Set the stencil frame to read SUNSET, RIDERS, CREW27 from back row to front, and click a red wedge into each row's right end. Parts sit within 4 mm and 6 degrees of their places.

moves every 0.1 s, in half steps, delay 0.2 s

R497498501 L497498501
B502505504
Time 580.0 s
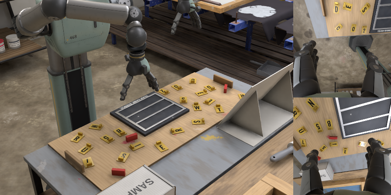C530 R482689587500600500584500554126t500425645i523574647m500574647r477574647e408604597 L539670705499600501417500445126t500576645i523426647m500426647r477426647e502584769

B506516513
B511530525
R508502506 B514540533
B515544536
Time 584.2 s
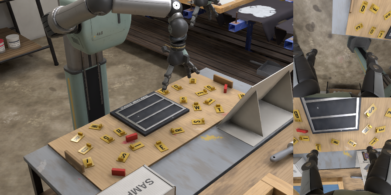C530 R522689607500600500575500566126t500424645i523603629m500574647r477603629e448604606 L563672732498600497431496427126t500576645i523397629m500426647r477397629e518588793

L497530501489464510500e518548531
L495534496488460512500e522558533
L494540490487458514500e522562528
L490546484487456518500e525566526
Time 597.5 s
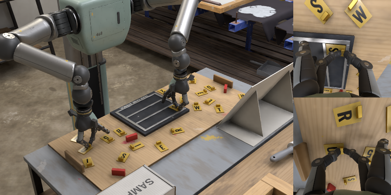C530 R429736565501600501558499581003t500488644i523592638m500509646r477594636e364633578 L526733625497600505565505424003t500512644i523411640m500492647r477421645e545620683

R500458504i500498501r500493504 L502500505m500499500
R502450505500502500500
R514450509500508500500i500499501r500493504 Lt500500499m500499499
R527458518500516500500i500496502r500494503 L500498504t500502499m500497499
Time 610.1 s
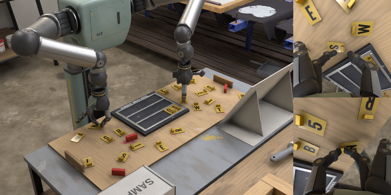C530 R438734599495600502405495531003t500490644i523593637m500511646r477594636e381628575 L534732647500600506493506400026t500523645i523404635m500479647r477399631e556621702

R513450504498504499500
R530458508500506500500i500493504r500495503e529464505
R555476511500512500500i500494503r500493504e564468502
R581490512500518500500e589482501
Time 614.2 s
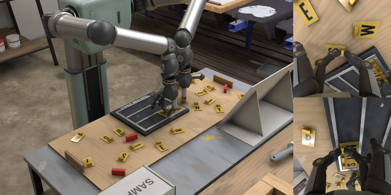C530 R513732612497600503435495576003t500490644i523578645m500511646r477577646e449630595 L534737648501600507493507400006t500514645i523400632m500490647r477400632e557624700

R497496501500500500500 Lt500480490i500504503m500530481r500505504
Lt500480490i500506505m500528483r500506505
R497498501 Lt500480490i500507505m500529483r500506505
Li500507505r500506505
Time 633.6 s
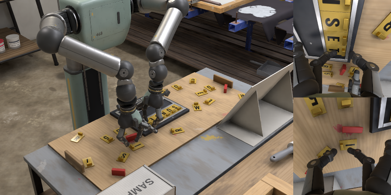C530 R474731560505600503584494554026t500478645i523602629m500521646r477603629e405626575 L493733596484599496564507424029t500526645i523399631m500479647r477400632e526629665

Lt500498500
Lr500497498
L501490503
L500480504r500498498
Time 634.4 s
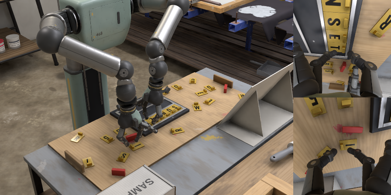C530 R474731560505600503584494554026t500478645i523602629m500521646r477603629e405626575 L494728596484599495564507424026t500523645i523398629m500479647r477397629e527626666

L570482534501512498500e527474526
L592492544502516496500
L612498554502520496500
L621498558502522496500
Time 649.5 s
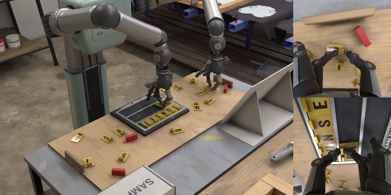C530 R508730630501600498435502576003t500488644i523578645m500508646r477578645e453616603 L573736676497600506551507414017t500518645i523402633m500484646r477398629e566628735

R496502505501500503500 Lt500495500m500505500
R497502505505500504500 Lt500495500m500505500
R499502502506500505500 Lt500495500m500505500
R500504500506500505500 Lt500497499m500505498
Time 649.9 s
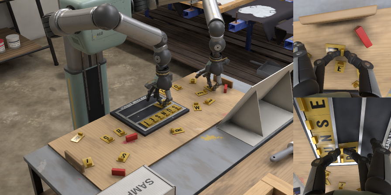C530 R508731631499600499435500576003t500488644i523578645m500508646r477578645e453617603 L573737675497600506551507414007t500513645i523402633m500489647r477398629e566630736

R499502502 L497498501t500490495i500498498m500517491r500502502
Lt500483491i500501501m500527484r500505504
Lt500481489i500504503m500530482r500506505
Lt500481490i500505504r500506505
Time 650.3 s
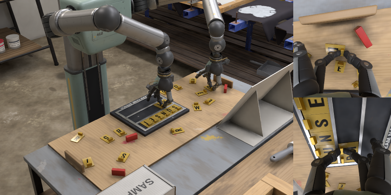C530 R508732631496600502435496576003t500488644i523578645m500508646r477578645e454619603 L573737675497600506551507414003t500512644i523403634m500491646r477399630e566631736

Rt500514494m500477488 L497496501i500505504r500506505
Rt500505498m500492497 L497486501i500505504r500507505
Rt500499500m500501500 L497472501r500507504
R498500504 L497458501r500507504
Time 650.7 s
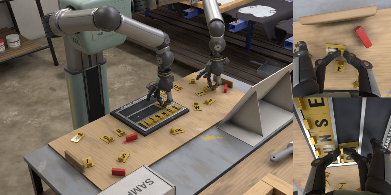C530 R508732631496600502435496576003t500488644i523578645m500509646r477578645e454619603 L573736675497600506551507414003t500511644i523409638m500491646r477407636e566630736

L494448499r500507504
Rt500500499m500501500 L482448491500498500500r500506504
R496498500t500498500m500503500 L468458480r500506503
R496490500t500493500i500508496m500509500r500508496 L445476462500496500500r500506503
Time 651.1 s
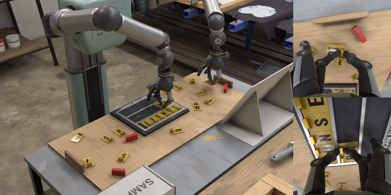C530 R509732631496600502435496576007t500485644i523578645m500510646r477578645e454619604 L571727675497600506551506414003t500511644i523413641m500491646r477415641e566626738

R496480498t500489500i500514492m500510500r500514492 L422488445500494500500r500506503
R495470497t500490500i500514492r500517489 L401496434500492500500e491492422
R491464496500496500500t500496500i500513491r500515489 L389498426500492500500
R475466488500486500500t500500501i500512491m500502500r500511491 L386498423498492499500
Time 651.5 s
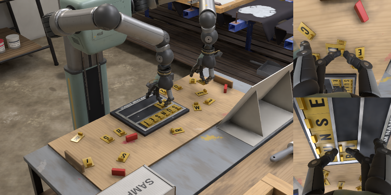C530 R508728631496600502435496576025t500477644i523589639m500519646r477590639e453616603 L556724663497600506555506417003t500511644i523413641m500491646r477421645e565624727

R454470480500472500500i500509493r500507495 L381498420498492499500e469490394
R426482464500456500500t500502500i500506495e447460472 L383498421498492499500e456478390
R401492452500442500500r500502498e431460464 L383496421498492499500e450488392
R383498444502432501500t500501500 L385500425498492499500e447506399
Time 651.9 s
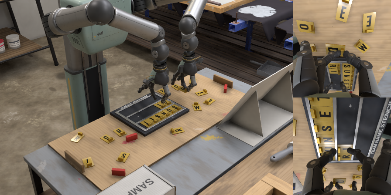C530 R499723626496600501420496560027t500476645i523601631m500521646r477602630e445609599 L532724646498600505560505420003t500511644i523413641m500491646r477422645e558621704

R373498441502424501500i500501499r500501499e397490442 L391506427498492499500e442514403
R373498441502424501500r500504496e383518430 L408510438500492500500e446518418
R374498439499424502500r500504496e371536431 L428514452499494502500e454520438
R372498438499420502500e358546440 L453516468
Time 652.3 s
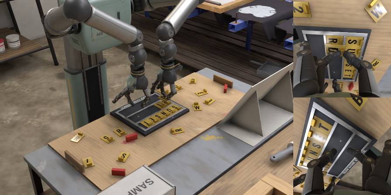C530 R473722613496600500401496510026t500477645i523602629m500521646r477600631e422606587 L509725630499600505565504424003t500511644i523413641m500491646r477422645e546623684

R375498442499422502500r500502498e348552456 L477516487498498499500
R373498441499422502500e344544478 L492512498
R375498442498422504500e349528500 L498508504
R384502446498428504500
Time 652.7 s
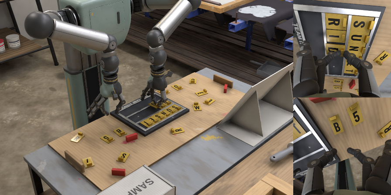C530 R445722599497600497412496452026t500477645i523602629m500521646r477599632e387616577 L502729625499600504566503425003t500511644i523413641m500491646r477422645e541626677

R396510452501434503500e365558522 L503500504
R416518462501448503500
R441522471499464502500
R468524484497478501500
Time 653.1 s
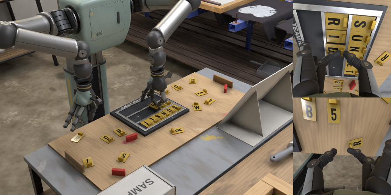C530 R422725588498600496444496417026t500477645i523602629m500521646r477599632e357626582 L502729625499600504566503425003t500511644i523413641m500491646r477422645e541626677

R488522497497490501500
R497518501e502516496
R501512503e504516495
Re504508497
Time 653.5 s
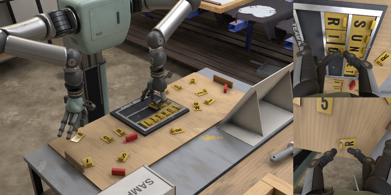C530 R418730585498600495454495412026t500477645i523602629m500521646r477599632e352631583 L502730625499600504566503425003t500511644i523413641m500491646r477422645e541627678

R498500504
R498498504500500500500
R501498503
hold
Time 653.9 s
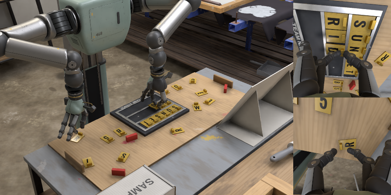C530 R417731586498600495453495412026t500477645i523602629m500521646r477599632e352632583 L502729625499600504566503425003t500511644i523413641m500491646r477422645e541626677

hold
R503498504
R505496504 L502500505
hold
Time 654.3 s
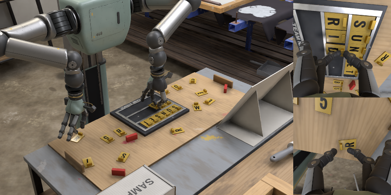C530 R418731585498600495453495412026t500477645i523602629m500521646r477599632e352632583 L502729625499600504566503425003t500511644i523413641m500491646r477422645e541626677

hold
hold
L496502498498502499500
L493508497496502498500
L495510497
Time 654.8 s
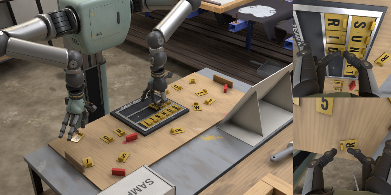C530 R418731586498600495453495412026t500477645i523602629m500521646r477599632e353632583 L502730625499600503566503425003t500511644i523413641m500491646r477422645e541627677

L499508502
L500506504
L498504508
L500502509502500501500
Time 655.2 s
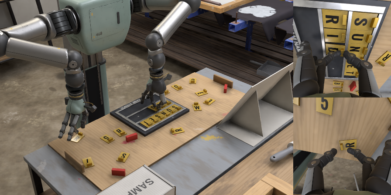C530 R418731586498600495453495412026t500477645i523602629m500521646r477599632e353632583 L501732624500600502566502424003t500511644i523413641m500491646r477422645e541628677

L503500508504500502500
L504502506504500502500
L503502504503500504500
hold
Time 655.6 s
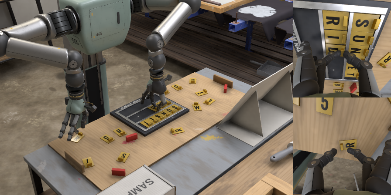C530 R418731586498600495453495412026t500477645i523602629m500521646r477599632e353632583 L502733625499600504566503425003t500511644i523413641m500491646r477422645e541629677

hold
L500498504
hold
Lt500486494i500499499m500523488
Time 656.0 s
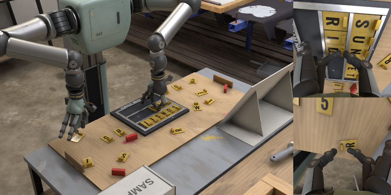C530 R418731586498600495453495412026t500477645i523602629m500521646r477599632e353632583 L502733625498600505566505425003t500511644i523413641m500491646r477422645e541629677

L500500504t500495498m500508497
L502500505t500501500i500499500m500499500
Li500498499
hold
Lt500500499m500499500
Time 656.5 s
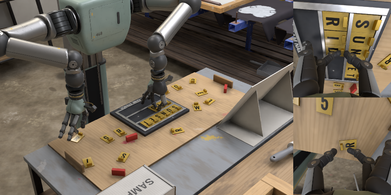C530 R418731586498600495453495412026t500477645i523602629m500521646r477599632e353632583 L502733625498600505566505425006t500513645i523414642m500489646r477422645e541629677

Lt500502500m500497500
Lt500507500i500495497m500492500r500492496
Lt500511500i500493495m500491500r500484491
Lt500512500i500489491r500483490
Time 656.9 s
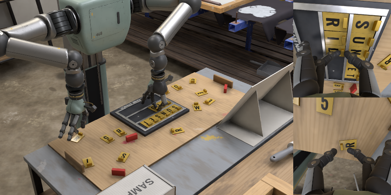C530 R418731586498600495453495412026t500477645i523602629m500521646r477599632e353632583 L502733626498600505566505425009t500514644i523412641m500487646r477422645e541629677

Lt500505500i500491493r500485490
Lr500489492
Lt500499500m500499500r500493494
Lr500496496
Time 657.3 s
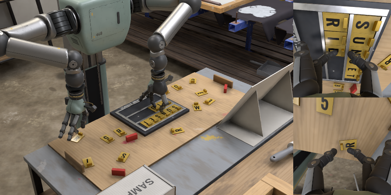C530 R418731586498600495453495412026t500477645i523602629m500521646r477599632e353632583 L502733626498600505566505425027t500524644i523406636m500480646r477404634e541629677

Li500496497
hold
Li500496497
L501490503i500496496r500499500
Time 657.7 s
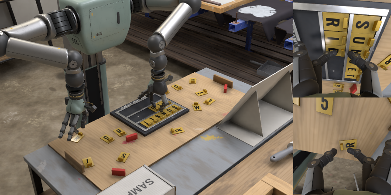C530 R418731586498600495453495412026t500477645i523602629m500521646r477599632e353632583 L502733626498600505566505425027t500524645i523403634m500479646r477398629e541629677

L501480503i500496497
L501470503500502500500i500496496
L505464504500506500500
L522464510500516500500i500498498
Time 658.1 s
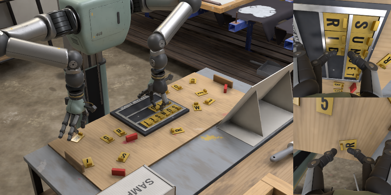C530 R418731586498600495453495412026t500477645i523602629m500521646r477599632e353632583 L502731626498600505565505425027t500524645i523400631m500479646r477397629e542627678

L541472516500528500500
L569482522500546500500
L591492528502562501500
L604498533501572503500e527472546
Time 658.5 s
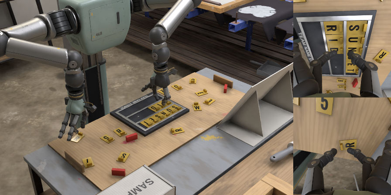C530 R418731586498600495453495412026t500477645i523602629m500521646r477599632e353632583 L509724627499600505552505414027t500524645i523397628m500479646r477397629e545622684

L614498535499580502500
L618498537500584500500
L616500536500584500500e525492545
L610504533500580500500e527508544
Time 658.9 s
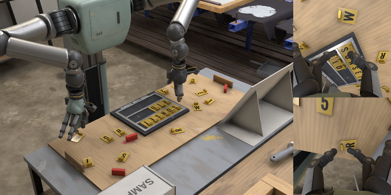C530 R418731586498600495453495412026t500477645i523602629m500521646r477599632e353632583 L532724634500600506499506400027t500524645i523397629m500479646r477397629e551616695

L599510530500570500500e527522540
L578516527500556500500e522526528
L553522519498540499500e516528517
L529524509499522497500e509524504
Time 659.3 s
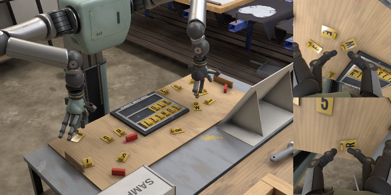C530 R418731586498600495453495412026t500477645i523602629m500521646r477599632e353632583 L555726641502600506445506416027t500524645i523397629m500479646r477397629e557619704

L511524505501510498500e504524495
L502518501e503520495
L499512502
L499506502
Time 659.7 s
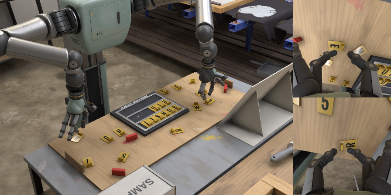C530 R418731586498600495453495412026t500477645i523602629m500521646r477599632e353632583 L561731643503600505433506426027t500524645i523397629m500479646r477397629e559624705

hold
hold
hold
hold
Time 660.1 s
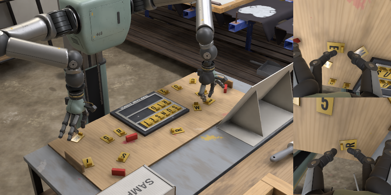C530 R418731586498600495453495412026t500477645i523602629m500521646r477599632e353632583 L561732643503600506433506426027t500524645i523397629m500479646r477397629e559625704

hold
L502508505498500499500m500501500
L501518507498498499500t500496500m500505500
L501520507
L503516504t500496500m500505500
L501510503t500496500m500505500
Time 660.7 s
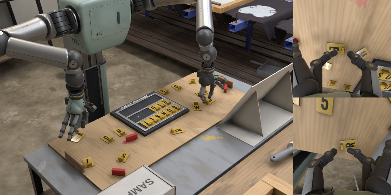C530 R418731586498600495453495412026t500477645i523602629m500521646r477599632e353632583 L561735643504600505434506425022t500521644i523397629m500482647r477397629e559626704

L499504502t500496500m500505500
Lt500496500m500505500
Lt500496500m500505500
Lt500496500m500505500
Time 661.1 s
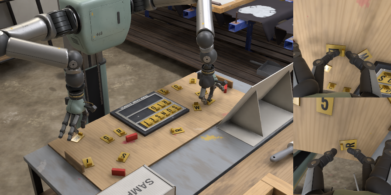C530 R418731586498600495453495412026t500477645i523602629m500521646r477599632e353632583 L561737643504600505434506425012t500517644i523397629m500488647r477397629e559627704

Lt500496500m500505500
Lt500501500m500501499
L500498504t500494497i500503503m500512494r500502501
L500488504t500486493i500506505m500523487r500504504
L499474502t500480490i500506505m500529482r500506505
